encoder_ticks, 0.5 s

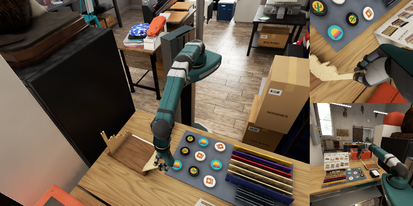R joints 59 68 40 59 -90, 397 -633 1051, -43 -46 -78, 76 28 -58, 0, tips 16 39 124, 22 54 125, 8 54 124. Torso joints 782. Base. Camera 782 -832 1845, -62 39 -68, 63 77 -13
2723,2821,2504,2715,1027,0,16,39,124,22,54,125,8,54,124,782,0,0,2048

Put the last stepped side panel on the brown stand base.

2730,2817,2504,2720,1026,0,16,38,124,23,55,125,7,55,124,782,0,0,2048
